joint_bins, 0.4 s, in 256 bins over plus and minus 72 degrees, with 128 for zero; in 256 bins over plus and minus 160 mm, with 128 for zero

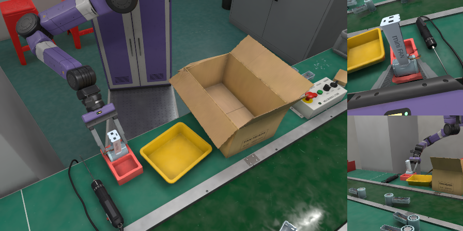R joints 95 72 -111 133 48 -45 22, 754 -80 59, 64 32 -70, 44 -90 0, 67. Torso joints 335. Camera 1284 59 802, -65 9 -75, 13 99 0

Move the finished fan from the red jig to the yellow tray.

129 128 131 129 131 125 127 143 128
